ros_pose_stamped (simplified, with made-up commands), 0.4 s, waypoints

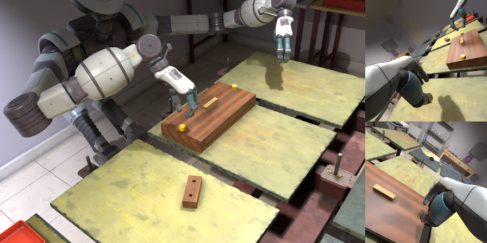R 743 -146 134, 1 1 -100, 100 1 1, 26, tips 21 35 153, 30 81 155, 6 81 154. L 846 387 139, 15 -21 -97, -55 79 -26, 38, tips 21 -29 153, 30 -87 155, 6 -87 155. Base. Camera 1456 -949 863, -54 60 -59, 77 63 -7
right_pose: {position: {x: 0.7429, y: -0.1463, z: 0.1342}, orientation: {x: -0.705, y: -0.709, z: -0.007, w: 0.000}}
right_gripper: {position: 0.0261}
right_thumb: {thumb_x: 0.0213, thumb_y: 0.0348, thumb_z: 0.1532}
right_index: {index_x: 0.0296, index_y: 0.0811, index_z: 0.1545}
right_middle: {middle_x: 0.0061, middle_y: 0.0813, middle_z: 0.1544}
left_pose: {position: {x: 0.8459, y: 0.3869, z: 0.1390}, orientation: {x: -0.298, y: 0.946, z: -0.124, w: 0.041}}
left_gripper: {position: 0.0378}
left_thumb: {thumb_x: 0.0208, thumb_y: -0.0290, thumb_z: 0.1529}
left_index: {index_x: 0.0298, index_y: -0.0873, index_z: 0.1549}
left_middle: {middle_x: 0.0055, middle_y: -0.0872, middle_z: 0.1548}
base: {forward: 0.0000, left: 0.0000, turn_left: 0.000}

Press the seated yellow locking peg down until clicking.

right_pose: {position: {x: 0.7433, y: -0.1654, z: 0.1184}, orientation: {x: -0.705, y: -0.709, z: -0.003, w: 0.000}}
right_gripper: {position: 0.0256}
right_thumb: {thumb_x: 0.0217, thumb_y: 0.0350, thumb_z: 0.1528}
right_index: {index_x: 0.0296, index_y: 0.0813, index_z: 0.1545}
right_middle: {middle_x: 0.0062, middle_y: 0.0814, middle_z: 0.1544}
left_pose: {position: {x: 0.8462, y: 0.3874, z: 0.1388}, orientation: {x: -0.298, y: 0.946, z: -0.124, w: 0.041}}
left_thumb: {thumb_x: 0.0210, thumb_y: -0.0287, thumb_z: 0.1537}
left_index: {index_x: 0.0298, index_y: -0.0874, index_z: 0.1549}
left_middle: {middle_x: 0.0056, middle_y: -0.0878, middle_z: 0.1547}
